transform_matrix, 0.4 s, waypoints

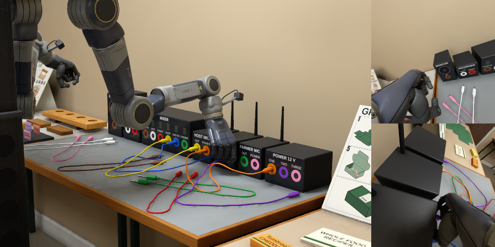R 522 -239 35, 20 24 -95, -26 -92 -28, 5, tips 13 33 105, 18 61 108, 6 45 63, -10 43 56, -22 42 51. L 356 420 213, 21 -13 -97, -92 -36 -15, 12, tips 17 -28 106, 17 -66 108, 6 -43 74, -10 -40 66, -21 -39 60. Base. Camera -683 -1476 504, 63 75 -20, 76 -65 0
right matrix: 0.945 -0.258 0.202 0.522 -0.302 -0.923 0.237 -0.239 0.126 -0.285 -0.950 0.035; gripper: 0.005; thumb: 0.013 0.033 0.105; index: 0.018 0.061 0.108; middle: 0.006 0.045 0.063; ring: -0.010 0.043 0.056; little: -0.022 0.042 0.051
left matrix: 0.329 -0.921 0.208 0.356 -0.923 -0.360 -0.135 0.420 0.199 -0.147 -0.969 0.213; gripper: 0.012; thumb: 0.017 -0.028 0.106; index: 0.017 -0.066 0.108; middle: 0.006 -0.043 0.074; ring: -0.010 -0.040 0.066; little: -0.021 -0.039 0.060
base: 0.000 0.000 0.000

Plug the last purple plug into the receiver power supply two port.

right matrix: 0.946 -0.257 0.200 0.521 -0.301 -0.924 0.237 -0.239 0.124 -0.284 -0.951 0.037; gripper: 0.011; thumb: 0.017 0.029 0.106; index: 0.017 0.065 0.108; middle: 0.006 0.043 0.072; ring: -0.010 0.041 0.063; little: -0.021 0.040 0.057
left thumb: 0.017 -0.028 0.107; middle: 0.006 -0.043 0.075; ring: -0.010 -0.040 0.065; little: -0.021 -0.039 0.059
